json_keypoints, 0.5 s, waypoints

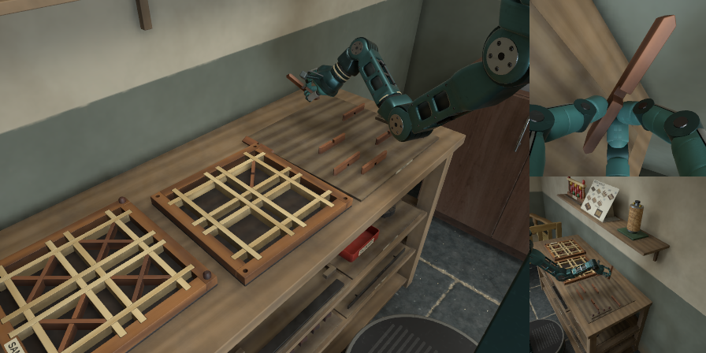R 691 -186 165, 80 -23 -56, 13 -84 53, 6, tips 0 -18 152, 7 4 151, -7 4 152. Base. Camera -98 803 745, 57 -56 -60, -70 -71 0
{"arm": {"points": [595.4, -158.3, 231.4, 689.5, -174.8, 157.6, 692.9, -197.0, 171.6], "thumb": [0.0, -18.3, 152.3], "index": [6.7, 3.9, 151.4], "middle": [-7.3, 4.2, 152.1]}, "base": [0.0, 0.0, 0.000]}

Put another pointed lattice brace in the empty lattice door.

{"arm": {"points": [600.0, -77.8, 230.3, 697.2, -88.6, 160.0, 706.7, -94.0, 176.8], "thumb": [0.0, -11.1, 149.3], "index": [1.6, 0.4, 148.3], "middle": [-2.7, 1.0, 149.2]}}
